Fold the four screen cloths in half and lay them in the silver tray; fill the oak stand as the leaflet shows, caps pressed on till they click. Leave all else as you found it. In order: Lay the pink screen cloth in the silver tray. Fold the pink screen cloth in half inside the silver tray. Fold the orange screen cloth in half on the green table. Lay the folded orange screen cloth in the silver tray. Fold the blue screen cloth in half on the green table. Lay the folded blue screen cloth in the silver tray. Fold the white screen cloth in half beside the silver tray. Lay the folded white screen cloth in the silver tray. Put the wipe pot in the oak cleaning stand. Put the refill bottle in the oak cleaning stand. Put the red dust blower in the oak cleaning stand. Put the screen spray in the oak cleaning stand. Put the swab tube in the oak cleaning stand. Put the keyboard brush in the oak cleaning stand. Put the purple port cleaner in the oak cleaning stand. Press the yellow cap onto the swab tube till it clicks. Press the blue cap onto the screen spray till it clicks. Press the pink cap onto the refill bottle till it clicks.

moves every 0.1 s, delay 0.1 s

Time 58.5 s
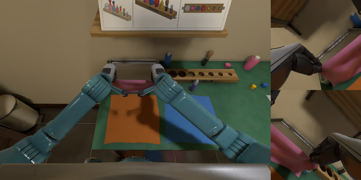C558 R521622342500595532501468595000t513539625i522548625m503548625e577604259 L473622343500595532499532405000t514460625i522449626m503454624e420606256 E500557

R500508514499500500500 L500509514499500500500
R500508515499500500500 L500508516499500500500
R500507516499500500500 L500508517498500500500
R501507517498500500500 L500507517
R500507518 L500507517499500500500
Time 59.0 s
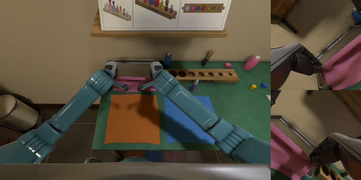C558 R521627350501595530501470595000t513539625i522548625m503548625e575603263 L473627351500596530499530404000t514460625i522449626m503454624e422604261 E500557

R500508517499500500500 L500507517499500500500
R500508516499500500500 L500507517499500500500
R500508516 L500508516499500500500
R500507516499500500500e497494512 L500508516498500500500
R501507516498500500500e497493512 L500508516
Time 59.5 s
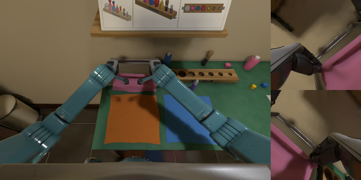C558 R521631359501596527501473596000t513539625i522548625m503548625e571601268 L473631359500596527499527404000t514460625i522449626m503454624e426602266 E500557

R501508516 L500508516499500500500
R500508516499500501500 L500507515499500500500
R500508515498500501500 L500507515498500500500
R500507515 L501507516
R500507515499500500500 L501508515499500500500
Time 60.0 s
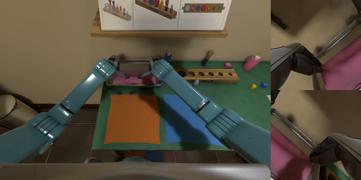C558 R521635367500597524501476597000t513540625i522548625m503548625e568597274 L473635368500597524499524403000t514460625i522449626m503454624e429599272 E500557

R500507515 L500507514
R500507514499500500500 L500506514499500499500
R500506514 L500507514
R501506514 L500507514
R500506514500500500500 L500507514
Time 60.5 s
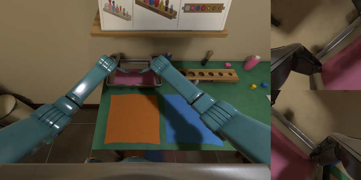C558 R522639375500598522501478597000t513540625i522548625m503548625e563594280 L473639376501597522499522403000t514460625i522449626m503454624e434595278 E500557

R500507514499500500500 L500506515499500501500
R500507514 L500506514
R500506513 L500506513
R500505512 L500506512
R500504511 L500504511
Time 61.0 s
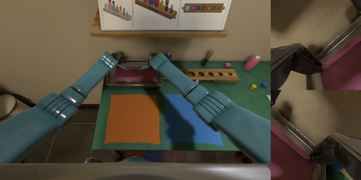C558 R521643382500598521501479598000t513540625i522548625m503548625e557588285 L473643383500598521498521402000t514460625i522449626m503454624e439590284 E500557

R500504507 L500503507
R501503504 L500502504
L500501502
R500500501
hold
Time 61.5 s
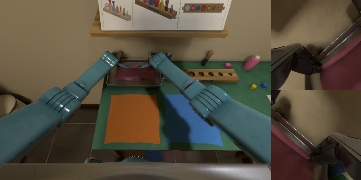C558 R522644385500598521501479598000t513540625i522548625m503548625e554585288 L473644386500598521498521402000t514460625i522449626m503454624e443586287 E500557

hold
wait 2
Rt506534483i497480489m502489494 Lt505466483i496524488m502507496
Rt504519492i498492496m501498497 Lt503482492i498510495m502500498
Rt502501498i500508501m501507499 Lt502499498i499497499m502491501
Rt502496500i500510501m501509500 Lt501504499i500490500m501489501
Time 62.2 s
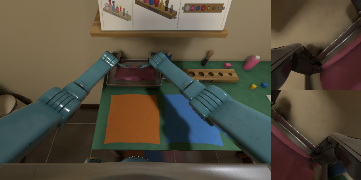C558 R522644385500598521501479598000t513540625i521550625m503550625e554585288 L473644386500598521498521402000t514460625i521448626m503452624e443586287 E500557

Rt503495500i500509500m501508501 Lt501505500i500493500m501490502
Lt501505501i500495500
Rt500498500i500501500m500501500 Lt500502500i500500499m500499500
Lt500501500i500501500
Rt500497500i500502500m500503500 Lt500503500i500497500m500498500
Rm500503500 L500500501
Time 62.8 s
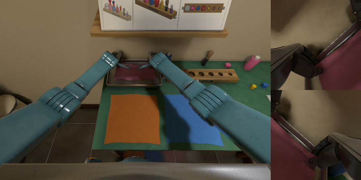C558 R522644385500598521501479598009t515535624i521559626m504559625e553585288 L473644386500598521498521402009t515465624i521441625m504441625e443586287 E500557

Rt500497500
R500500501t500499500i500500499m500500499 Li500500501
Rt500496500i500504500m500504500 Lt500504500i500496500m500496500
Rt500496500
hold
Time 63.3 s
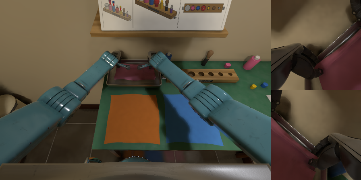C558 R522644385500598521501479598015t515532624i521562625m504562625e553585288 L473644386500598521498521402016t515468624i521438626m504438626e443586287 E500557

Rt500499500i500501500m499500500 Lt500501500i500501500m500500499
R500499501t500498500i500502500m500502500 L500499501t500502500i500498500m500498500
R500496501t500499500i500501500m500500499 L500496501t500501500i500500501m500499500
R500493501t500497500i500503500m500503500 L500493501t500503500i500497500m500497500
R500491501501500500500t500499500i500501500m500501500 L500491501501500500500t500501500i499500500m499500500
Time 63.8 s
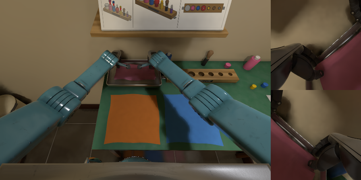C558 R522643386500598521501479598023t515528624i521566625m504566625e553584288 L473643386500598521499521402023t515472624i521434626m504434625e443586288 E500557

R500489500502500500500t500497500i500503500m500504500 L500489500502500500500t500504500i500496500m500497500
R500488497502500500500t500499500i500501500m500501500 L500488497502500500500t501500500i500499500m500499500
R501487494502500500500t500496500i500503500m500503500 L499487494502500500500t501504500i500496500m500496500
R500487491t500499500i500501500m500500501 L499487492502500500500t501500500i500501500m500499500e486507493
R500489491501500500500t500496500i500503500m500503500 L500489492t500504500i500497500m500496500
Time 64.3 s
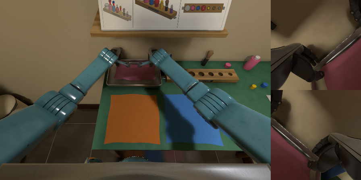C558 R522636384500597525501475597030t515524624i521570625m504569625e557587286 L473637385500597525499525403030t515476624i521431626m504431625e439588286 E500557

R500492493501500500500m500503500 L500491493501500500500i500497500
R500495496i500502500 L500495495m500498500
hold
hold
R500500499
R500499495t500499500i500501500m500501500 L500499495t500501500i500499500m500499500
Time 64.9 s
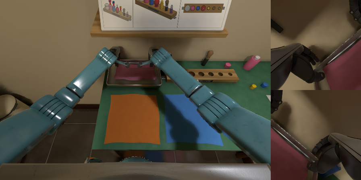C558 R522633382500597526501474597036t515521624i521572625m504572625e561589284 L473633383500597526499526403036t515478624i521428626m504428625e436590283 E500557

R500499489t500498500i500503500m500502500e509505495 L500499488t500502500i500498500m500498500
R501499483499500500500i500502500 L500499482499500500500m500498500
R501498479t501498500i500502500m500502500 L499498479498500500500t500502500i500498500m500498500
R501498475499500500500t501498500 L499498476t500502500i500498500m500498500
R501497473498500500500t500497500i500502500m500502500 L499498473498500500500t500502500m500498500
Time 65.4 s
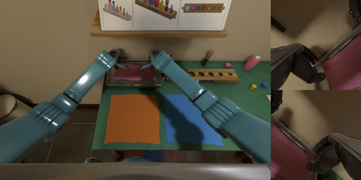C558 R522633375500597525501475597040t515520624i521575626m504575625e565593280 L473633376500597525498525403040t515480624i521426626m504426625e432594279 E500557

R501497472i500502500m500502500 L500497471t500503500i500498500m500498500
R501498471498500500500t500498500i500502500m500502500 L500497470498500500500m500498500
R501498469498500500500t500498500i500502500m500502500 L500498469498500500500t500502500i500498500m500498500
R500498469497500500500t500498500i500502500m500502500 L499499469498500500500t500502500i500498500m500498500
R500499470t500498500i500502500e510506487 L499499470497500500500t500502500i500498500m500498500e489507485
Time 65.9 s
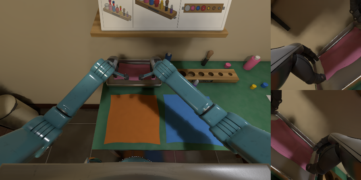C558 R522631359500597522501478597046t515516624i521577626m504578626e571599271 L473631360500597522498522403046t515483624i521423626m504422625e426601269 E500557

R500500470497500499500t500498500i500502500m500502500 L500499471497500500500t500502500i500498500e489505486
R500501470497500499500 L500500471497500500500
R499501470497500500500t500498500 L499502470497500500500t501502500i500498500m500499500
R499502469497500500500i500501500 L500503468496500500500i500499500
R500503468496500500500m500501500 L500503467496500500500t500502500i500499500m500498500
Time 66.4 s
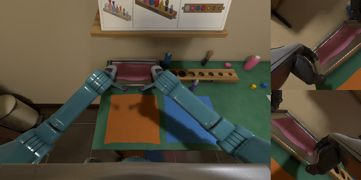C558 R522631343500598518501482598051t515514624i521580626m504580626e576603263 L472631344500598518498518402050t515486624i521420626m504420625e421604260 E500557

R500504467496500500500i500501500 L500504467496500501500t500501500m500499500
R499505467496500500500t500499500i500502500m500502500 L500505468496500501500t500501500i500499500m500499500
R499505468496500500500e506504485 L500505469496500500500t500501500
R500506471496500500500t500498500e506503487 L499506471496500500500i500498500m500499500
R500506474496500500500e504503487 L499506474496500500500t500501500i500499500
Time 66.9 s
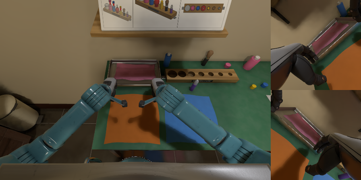C558 R522633325500599511501489599054t515513624i521582625m504582625e579606253 L472633326500599511498511401054t515488624i521419626m504419625e418607250 E500557

R500506476496500500500e503503487 L500506476497500500500
R500507479e503502488 L500507479497500500500
R500509482498500500500 L500509481497500500500
R499511483497500500500 L500511483498500500500
R499512483497500500500 L500512483498500500500e495500490
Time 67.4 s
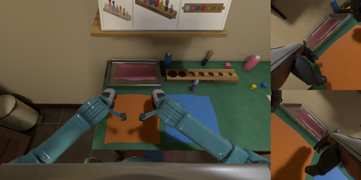C558 R522637313500600506501494600056t515511624i521582625m504582625e582607246 L472637313500600506498506400055t515488624i521418626m504418625e416608242 E500557

R500512485498500500500 L500512485497500500500e495499491
R500511488498500500500 L500511488e497500492
R500508491 L500509491e498500493
R500506493 L499506494499500500500
hold
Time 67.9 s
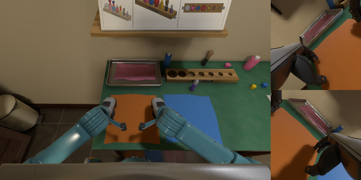C558 R521642305500600502501498600056t515511624i521582625m504582625e583608241 L472643306500600503498503400055t515488624i521418626m504418625e414608237 E500557

L500501499
hold
hold
R500502500 L500502500
R500504500 L500504500
R500507500 L500506500
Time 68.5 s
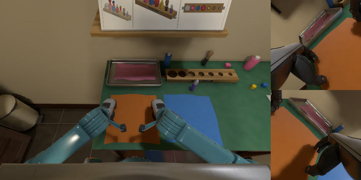C558 R521644304500600502501498600056t515511624i521582625m504582625e583608240 L472644305500600502498502400055t515488624i521418626m504418625e413608236 E500557

R500508500 L500508500
R500508500 L500508500
R500507500 L500507500
R500506500 L500506500
R500505500 L500504500
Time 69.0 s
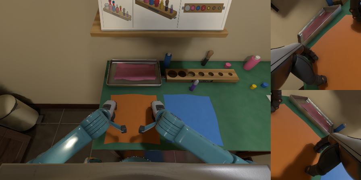C558 R521647304500600502501498600056t515511624i521582625m504582625e583608239 L472647305500600502498502400055t515488624i521418626m504418625e413608235 E500557

hold
L500503500
Rt501501500
Rt501504500i500497500m500497500 Lt501497500i500503500m500503500
Rt501506500i500495500m500495500 Lt501495500i500505500m500505500
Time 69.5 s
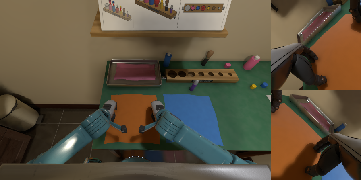C558 R521648305499600502501498600056t514511624i521582625m504582625e583608239 L472648305500600502498502400055t514488624i521418626m504418625e413608235 E500557

Ri500495500 Li500505500
Ri500495500m500495500 Lt501495500i500505500m500505500
Ri500495500m500495500 Li500506500m500505500
Ri500495500m500495500 Lt501495500i500506500m500505500
Rt501501500i500494500m500494500 Lt501499500i500506500m500505500
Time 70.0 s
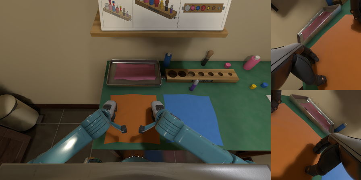C558 R521648305499600502501498600049t514512624i521574626m504576626e583608239 L472648305500600502498502400048t514488624i521427626m504423626e413608235 E500557

Ri500495500m501494500 Li500506500m500506500
Ri500494500m501494500 Li500506500
Ri500494500m500494499 Li500506500m500503500
Ri500494500m500499499 Li500506499m500501499
Ri500494499 Li500506499
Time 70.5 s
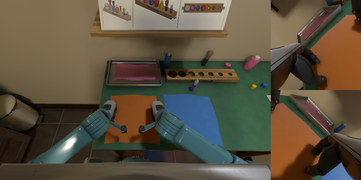C558 R521648305500600502501498600042t514510624i521565626m504570625e583608239 L472648306500600502498502400043t514489624i521436626m504426626e413608235 E500557

Ri500494500 Li500505500
Ri500495500 Li500504500
Ri500496500 Li500504500
Ri500494499 Li500505500
Ri500494499 Li500506500
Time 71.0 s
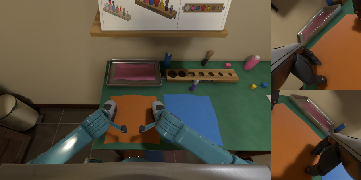C558 R521648305499600502501498600039t514511624i521558626m504572625e583608239 L472648305501600502498502400039t514488624i521442626m504427625e413608235 E500557

Ri500495500 Li500507499
Ri500496500 Lt501491500i500506498m500502500
Ri500496500 Lt502476497i499514494m501507499
Ri500495499 Lt503464491i498519490m501511497
Rt501505500i499499499 Lt504461488i498519490m501512496
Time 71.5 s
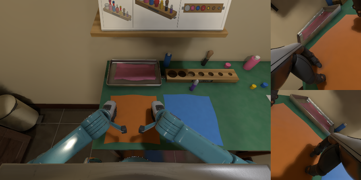C558 R521648305499600502501498600035t514511624i522551626m504572625e583608240 L472648305500600501498501400019t515478624i521455622m504432624e413608235 E500557

Rt502519498i499492496m500495499 Lt503473489i498515493m500510497
Rt503532494i498486493m500491498 Lt504478491i498515493m500507499
Rt504541489i498481490m500488496 Lt505478491i498518491m500506500
Rt503531490i498484492m500489497 Lt506477490m500505499
Rt503523491i498485492m500491498 Lt507475489m500506499
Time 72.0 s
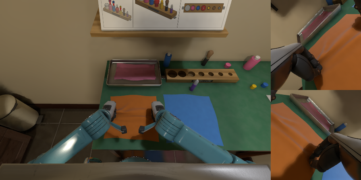C558 R521648304500600502501498600002t515534621i520541621m504561622e583608239 L472648305500600502498502400000t511462621i520459622m505445622e413608235 E500557

Rt505523491i498483490m500494499 Lm500507499
Rt506525490m500494500 Lt508479491m500507498
Rt506526489m500495499 Lt508479491i498512492m500507497
Rt503499503i501506503m500504505 Lm500507497
Rt504501503m500503504 Lm501508496
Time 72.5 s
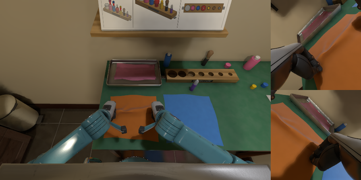C558 R521648304500600502501498600000t510541620i520540622m504552621e583608239 L472648305500600502498502400000t510456619i520463620m504446623e413608235 E500557

Rt505499503m500501503 Lt509480490
Rt505502502m500498501 Lm501507497
R500500500m500497501
Rt505503501m500496500
Rt504504501m500495500
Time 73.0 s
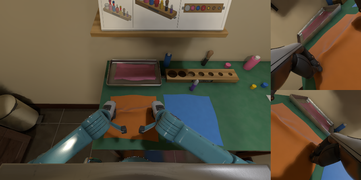C558 R522648305500600502501498600000t511541624i521547624m504553626e583608239 L472648305500600502498502400000t511453619i520464620m505447623e413608235 E500557

Rt504505500m500494500
Rt504506499i499500500m500498499
Rt505518493i498490496m501493496
Rt507530485i497481491m501489493
Rt508535480i498476487m501486492
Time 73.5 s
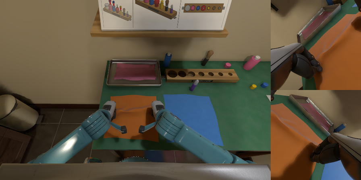C558 R522648305500600503501497600000t511545624i520548625m504552626e583608239 L472648305500600502498502400000t511453619i520464620m505447623e413608235 E500557

hold
Rt508532482i497481489
hold
Rm500485492
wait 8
R499499500499500500500 L500497501
R499496499498500500500 L500493501499500500500
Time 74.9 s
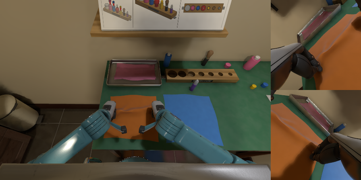C558 R522648305500600502501498600000t512548623i521543623m505552626e583608239 L472648305500600502498502400000t511453619i520464620m505447623e413608235 E500557

R499492500498500500500 L500489501498500500500
R500491500t508530483i497483490 L501489500t507484493i498510494
R500492501499500500500t506514493i499497498m500498497 L501491501t506497500i501496502m499497500
R500493501t503481502i502525505m499521500 L500493502t503523506i502470507m499480502
R500496501t502460503i503545503m500532500 L500496503t503539506i502450506m499469502
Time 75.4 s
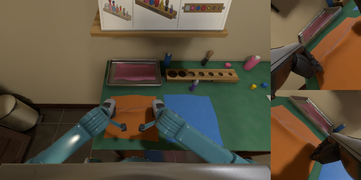C558 R521644304500600500501500600000t512548623i521545624m504553627e582608240 L472644305500600500498500400000t511453619i520462621m505446624e414609237 E500557

R500499501t502460503i502541502m500533499 Lt503538505i502453504
R500500501t501469499i499523498 L500500502t502527500i499473498m500481499
R500499501t501485499i498509498m500509499 L500500502i499489498m500490499
R500499501 L500500502
R500500501t501497500 L500500502
